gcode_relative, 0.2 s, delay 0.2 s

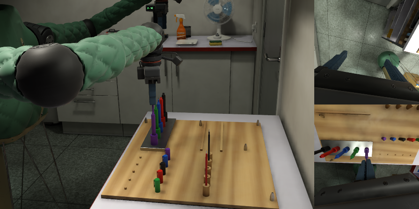R 620 -28 181, -1 0 -100, 25 -97 0, 3. L 538 692 319, 0 0 -100, 0 -100 0, 110. Base. Camera 842 -1095 555, -18 92 -34, 98 18 -4

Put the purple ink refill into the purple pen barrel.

T1 G91 G1 X-0.8 Y-0.1 Z-5.0 A0.0 B0.0 C0.0 S0.0
T2 G91 G1 X-0.4 Y0.2 Z0.1
